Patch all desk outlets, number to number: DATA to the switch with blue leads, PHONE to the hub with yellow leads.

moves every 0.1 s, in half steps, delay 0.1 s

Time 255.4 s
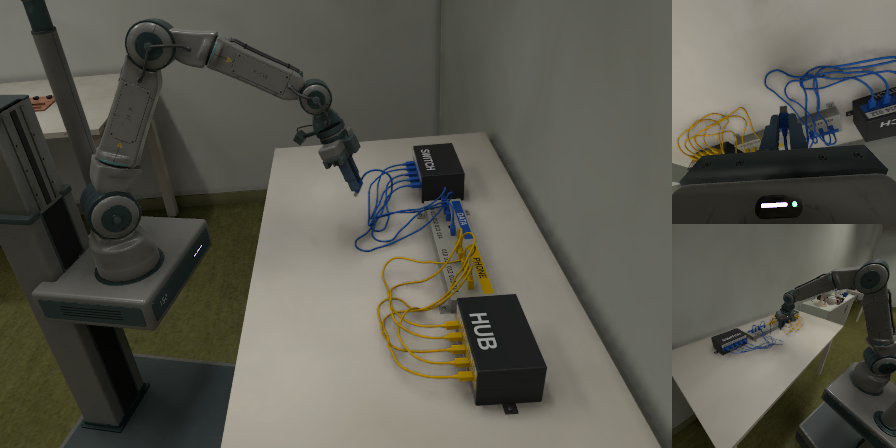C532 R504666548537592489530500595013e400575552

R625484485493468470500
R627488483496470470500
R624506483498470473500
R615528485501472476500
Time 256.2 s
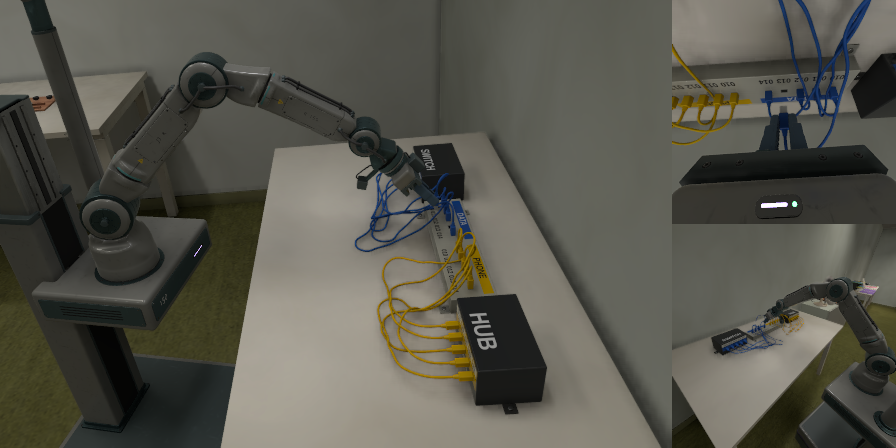C532 R546678542566575503495500600013e427592539

R507544502
R517522502
R528506500
R534502500
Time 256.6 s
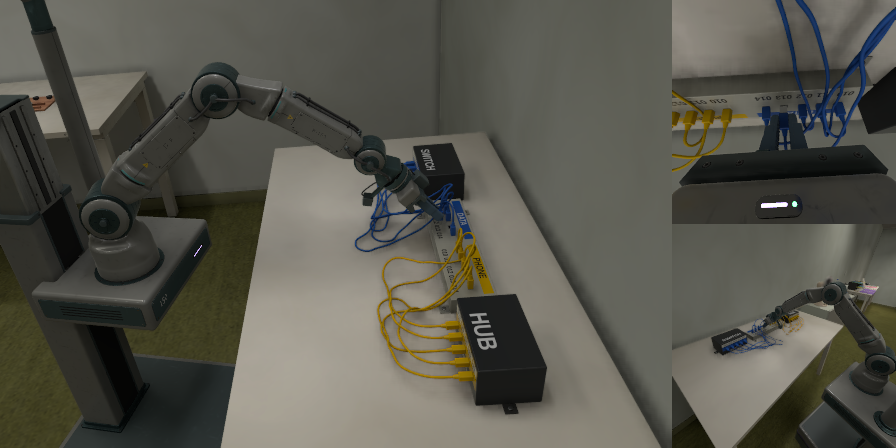C532 R549686542567574504495500600013e432597538

R530498501
R521498501
R512496498
hold
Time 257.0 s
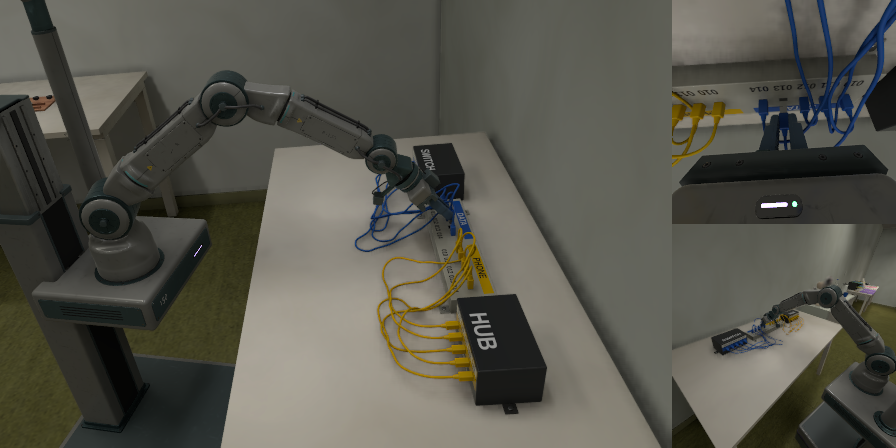C532 R554686542567574504495500600013e436602538

R500500500
hold
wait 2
R497504503498502501500
R493510504497504503500
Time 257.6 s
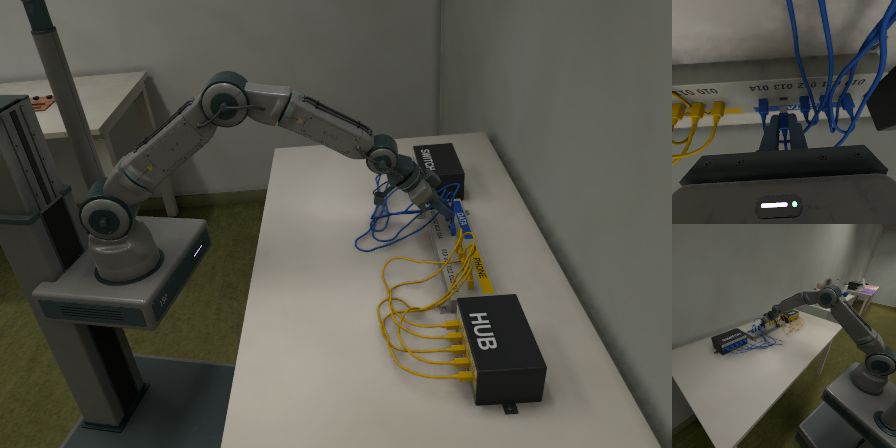C532 R554686542567574504495500600013e436603538

R494516505
R498518501
R502524499501500502500
R500526500
